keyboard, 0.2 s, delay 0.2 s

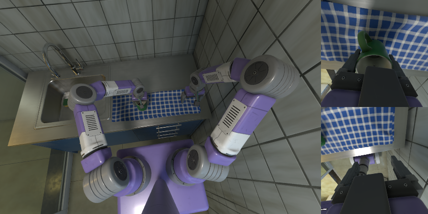R 180 751 384, 0 100 0, 99 0 14, 94. L -134 902 432, 0 100 0, 100 0 7, 80. Camera 974, 0 91 41, 100 0 0

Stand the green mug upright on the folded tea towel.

R> x1 L> f2 z14
